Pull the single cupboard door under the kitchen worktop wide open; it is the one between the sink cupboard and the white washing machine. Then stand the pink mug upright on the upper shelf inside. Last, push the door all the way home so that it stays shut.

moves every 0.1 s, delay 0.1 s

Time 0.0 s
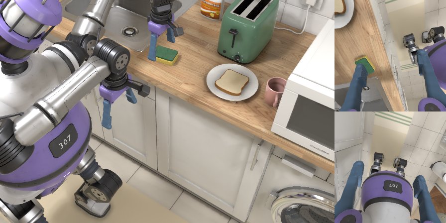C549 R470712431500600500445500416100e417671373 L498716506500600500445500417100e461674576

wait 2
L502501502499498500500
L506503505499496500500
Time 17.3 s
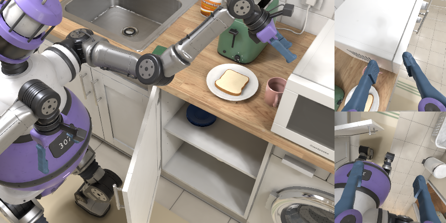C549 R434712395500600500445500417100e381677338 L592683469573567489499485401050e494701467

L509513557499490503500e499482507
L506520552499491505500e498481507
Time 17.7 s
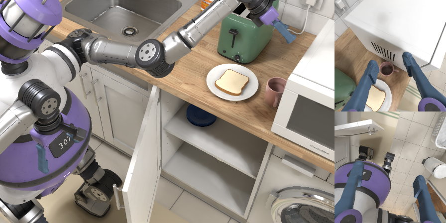C549 R434712395500600500445500416100e381677338 L596690497570571498516482403050e494690472

L498532532502497508500e497483507
L496534524503499509500e497483508
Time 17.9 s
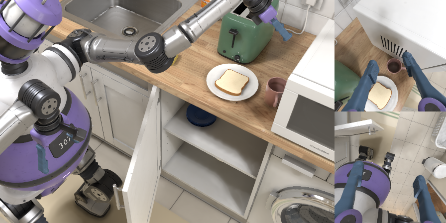C549 R434712395500600500445500417100e381677338 L596697506566575501519484403050e493687473

L495534517503501509500e496484508
L494532510503503509500e496485508
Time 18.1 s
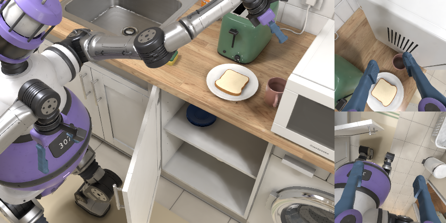C549 R434712395500600500445500417100e381677338 L595704510561580503520488403050e492683475

L493530504504504508500e496486506
L493527499504505507500e495487505
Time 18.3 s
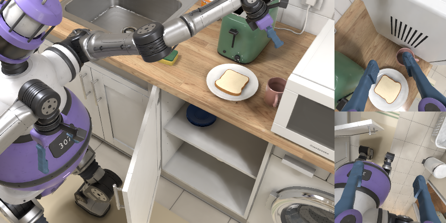C549 R434712395500600500445500417100e381677338 L593712512555583503518491402050e491680477

L494524495503507506500e496489505
L494520493503507506500e497490506
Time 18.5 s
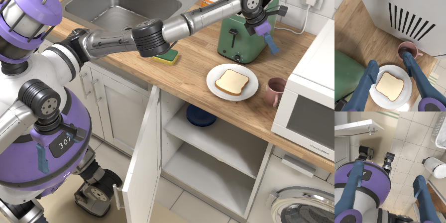C549 R434712395500600500445500417100e381677338 L592717512551586502514494401050e490677478

L494517492503506505500e497491505
L495513491502506503500e497493503
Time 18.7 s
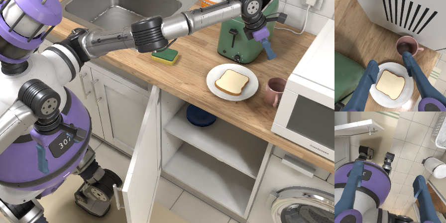C549 R434712395500600500445500416100e381677338 L590722510548588502509497400050e490675479

L496510492502506503500e498495503
L497507494501504502500e499496503
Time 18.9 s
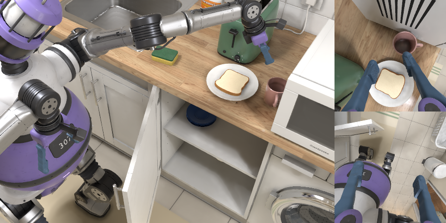C549 R434712395500600500445500417100e381677338 L590724508546589501505498400050e489674479

L498504496501502501500e499496502
L499502498e500498501
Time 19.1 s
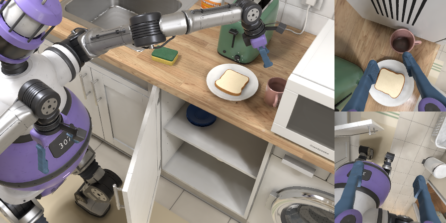C549 R434712395500600500445500417100e381677338 L589726507544590500501500400050e489673480

Le501500500
hold
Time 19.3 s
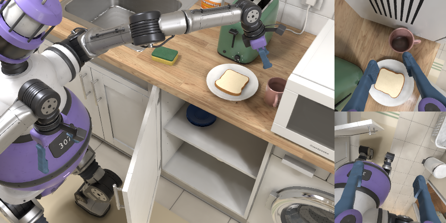C549 R434712395500600500445500416100e381677338 L589726506544590501501500400050e489673480

hold
L501505500499501495500
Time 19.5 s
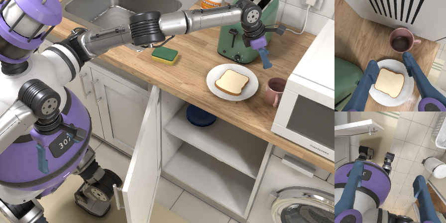C549 R434712395500600500445500416100e381677338 L589726506544590501501500400050e489673480

L503511499499502488500
L504515498499503485500
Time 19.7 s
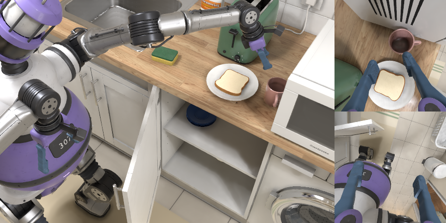C549 R434712395500600500445500417100e381677338 L589729506552586499499499400050e486672478

L505517499499503484500
L508520500500502486500
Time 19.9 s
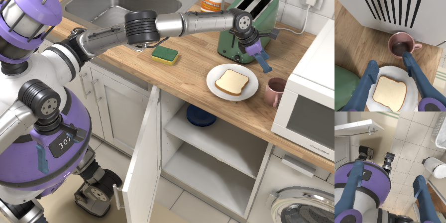C549 R434712395500600500445500417100e381677338 L590732506559580498497499400050e485671477

L512522499500501490500
L519524499500500495500e515518501
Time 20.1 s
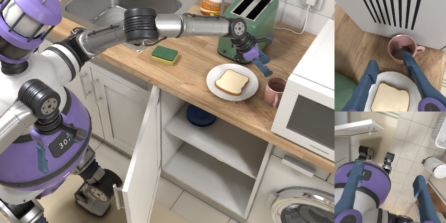C549 R434712395500600500445500417100e381677338 L593737506568573497496500400050e486670479

L525525499
L524524498
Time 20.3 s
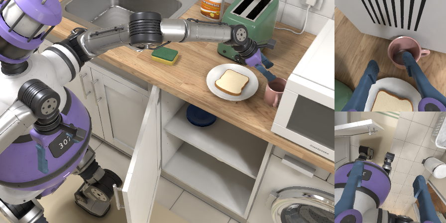C549 R434712395500600500445500416100e381677338 L599743506569572497496500400050e490677479

L519521499
L514519499
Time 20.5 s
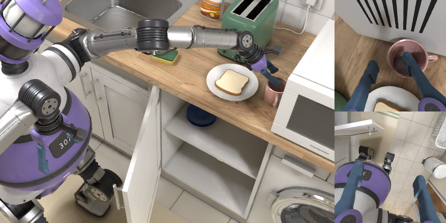C549 R434712395500600500445500416100e381677338 L603748506569573497496500400050e494682480

L511516499
L507509500
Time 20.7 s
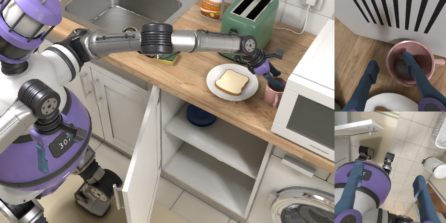C549 R434712395500600500445500417100e381677338 L606752505569573497496500400050e497685481

L502502500
hold
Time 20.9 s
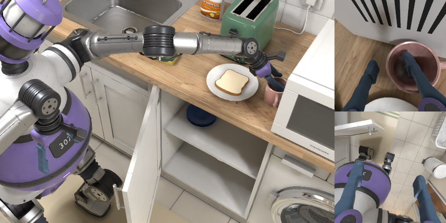C549 R434712395500600500445500417100e381677338 L606753505569572497496500400050e497686481

L499500499500501500460
L500501500500500500460
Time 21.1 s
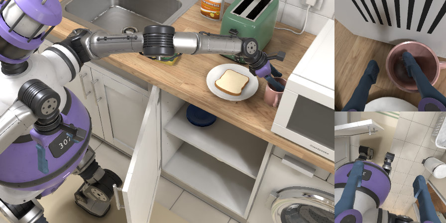C549 R434712395500600500445500417100e381677338 L606753505569572497495500400050e497686481

L500500501500500500460
L500500500500500500460
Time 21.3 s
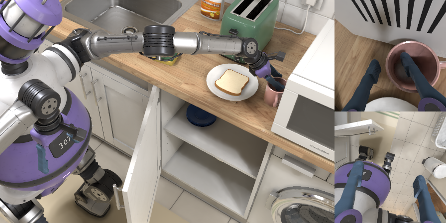C549 R434712395500600500445500417100e381677338 L606753505569572497496500400018e497686481

L500500500500500500482
hold
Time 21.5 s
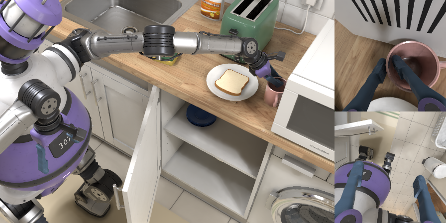C549 R434712395500600500445500417100e381677338 L606753505569572497496500400005e497686481

hold
hold
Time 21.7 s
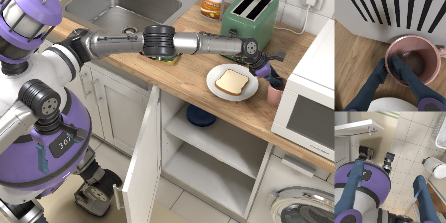C549 R434712395500600500445500417100e381677338 L606753505569572497496500400004e497686481

hold
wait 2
L494489501
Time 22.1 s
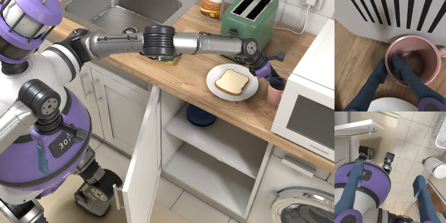C549 R434712395500600500445500417100e381677338 L606753505569572497496500400004e497686481

L487479502
L479476501e483473497
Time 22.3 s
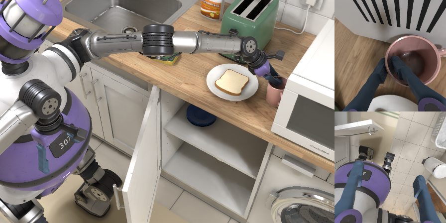C549 R434712395500600500445500417100e381677338 L604749506569572497495500400004e494682480

L471481500500501500500e479472494
L464485491500504500500e473478483
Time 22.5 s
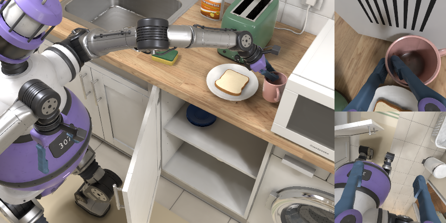C549 R434712395500600500445500417100e381677338 L597744506569572497495500400004e490676479

L460488479499507500500e469480479
L465491466499510500500e471483482
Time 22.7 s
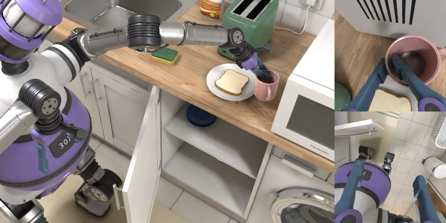C549 R434712395500600500445500417100e381677338 L588742501569572493490500401004e483671474

L473496456500513500500e477488486
L483503450500515501500e484496488
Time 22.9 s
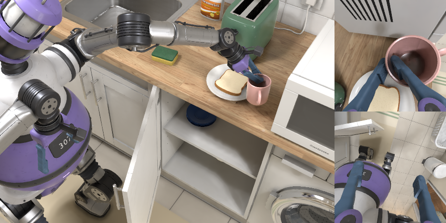C549 R434712395500600500445500416100e381677338 L582741492568572486480500402004e477668470

L491507447500515501500e492502490
L496511447499515500500
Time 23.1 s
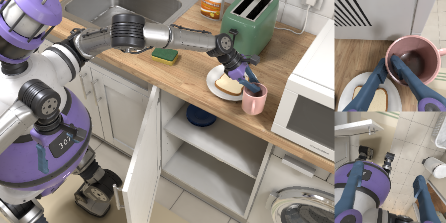C549 R434712395500600500445500417100e381677338 L581742480566572479469501405004e475669468

L499514448499515500500
L502517450500514500500
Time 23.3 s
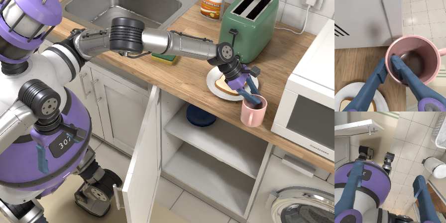C549 R434712395500600500445500416100e381677338 L581746468563572471458500409004e476671465

L505520451499512500500e509516494
L506523454499511500500e512520494
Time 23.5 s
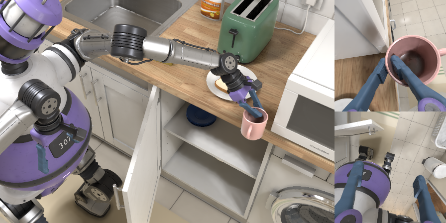C549 R434712395500600500445500416100e381677338 L582750457560572465450500414004e478675464

L507527457499510500500e511530488
L508532460499508500500e512535488
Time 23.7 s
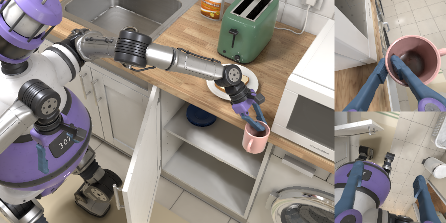C549 R434712395500600500445500416100e381677338 L584756448557572461443500418004e480682461

L509536465500506500500e512539489
L509540472e511541490
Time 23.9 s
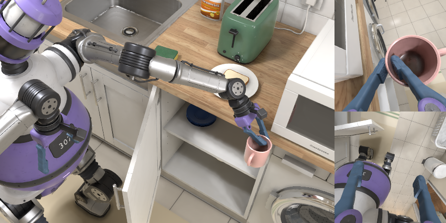C549 R434712395500600500445500417100e381677338 L586765440554573458439500421004e483691458

L507545478e511538495
L507548488499497499500e510540496
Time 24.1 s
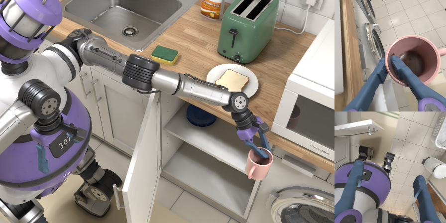C549 R434712395500600500445500416100e381677338 L588775434554573458438500421004e485699457

L506550498499493499500e505541495
L503550507499490500500
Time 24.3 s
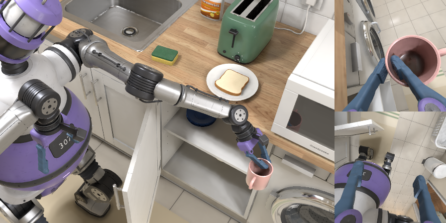C549 R434712395500600500445500417100e381677338 L589786433556572460442500418004e487709456

L501549514500488500500
L499547521500486500500
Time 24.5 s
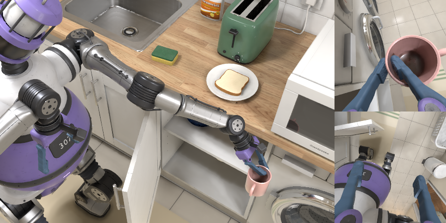C549 R434712395500600500445500417100e381677338 L589797436560572465450500414004e487716456

L497546527499484500500e501524502
L496543531500483500500
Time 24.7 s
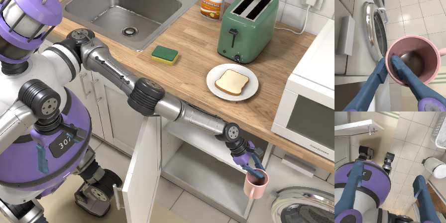C549 R434712395500600500445500416100e381677338 L588808441564572472460500408004e487722456

L495541533500483500500
L493539535500483500500
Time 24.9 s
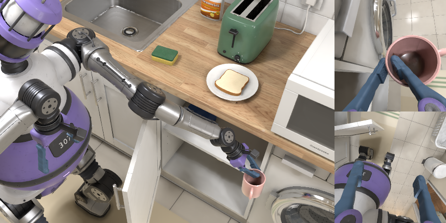C549 R434712395500600500445500416100e381677338 L587817449567572481473500404004e487728457

L492538536500483500500
L492536537500483500500
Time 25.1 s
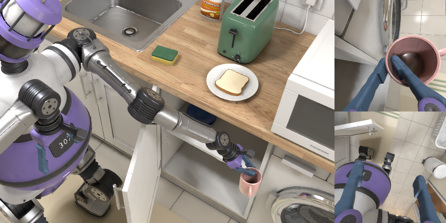C549 R434712395500600500445500417100e381677338 L585826457569572491486500401004e486734457

L492533537499483500500
L493526532499485500500
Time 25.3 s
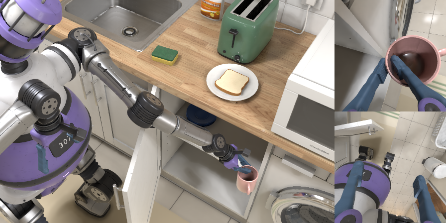C549 R434712395500600500445500416100e381677338 L583834465569572499499500400004e486740459

L494519524500489500500
L496509512
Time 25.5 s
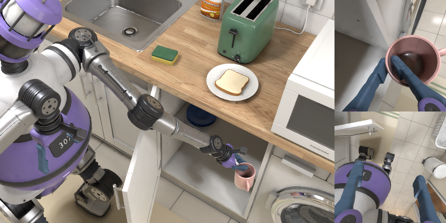C549 R434712395500600500445500417100e381677338 L582838471569572506508500400004e486744460

hold
L500499500
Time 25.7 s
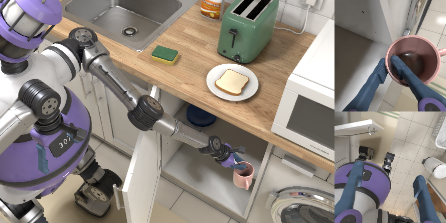C549 R434712395500600500445500417100e381677338 L582839472569572506509500400004e485744460

L500499500499499500500
hold
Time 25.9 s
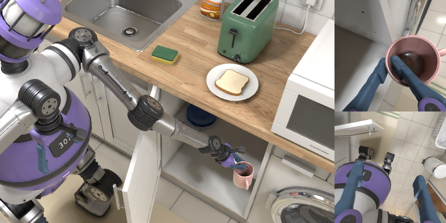C549 R434712395500600500445500417100e381677338 L582839472569572507510500400004e486744460

hold
L493500510500495500500
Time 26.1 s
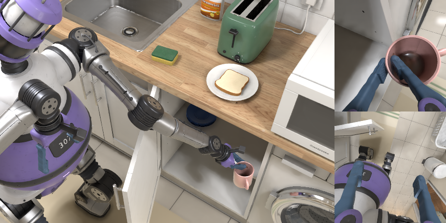C549 R434712395500600500445500417100e381677338 L582839472569572507510500400004e486744460

L486501521500490500500
L482502527500486501500
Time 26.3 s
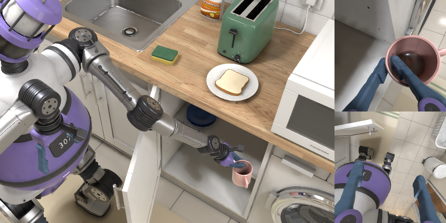C549 R434712395500600500445500417100e381677338 L578840476568572512517500402004e484744459

L480503531500483501500
L479503532500483502500
